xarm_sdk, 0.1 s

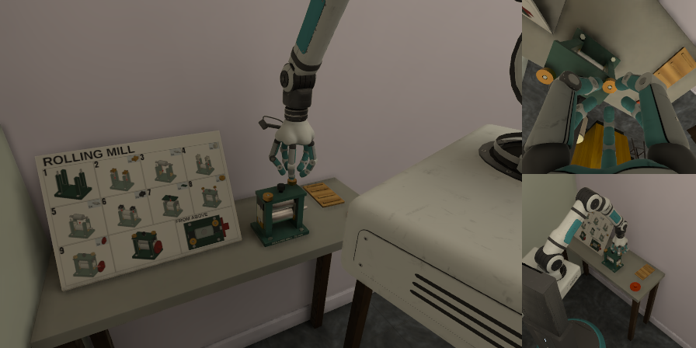R 579 -152 980, 0 0 -100, -55 -83 0, 40, tips 0 -28 146, 27 -8 146, 16 23 146, -17 23 147, -27 -8 147. Base. Camera 45 405 1364, 68 -57 -46, -64 -77 0
arm.set_servo_cartesian([578.7, -152.4, 980.3, 180.0, -0.2, -33.4])
arm.set_gripper_position(217)
arm.move_thumb(0.0, -28.4, 146.4)
arm.move_index(26.6, -8.4, 146.1)
arm.move_middle(16.4, 22.6, 146.2)
arm.move_ring(-16.5, 22.9, 146.6)
arm.move_little(-26.9, -8.4, 146.7)
base.move(0.0, 0.0, 0.0)

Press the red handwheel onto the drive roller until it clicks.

arm.set_servo_cartesian([579.1, -151.8, 980.3, 180.0, -0.2, -33.4])
arm.set_gripper_position(218)
arm.move_thumb(0.0, -28.0, 146.8)
arm.move_index(27.0, -8.4, 146.2)
arm.move_middle(16.8, 22.8, 146.4)
arm.move_ring(-16.4, 22.6, 146.6)
arm.move_little(-27.0, -8.2, 146.5)
base.move(-1.0, -1.6, 0.1)
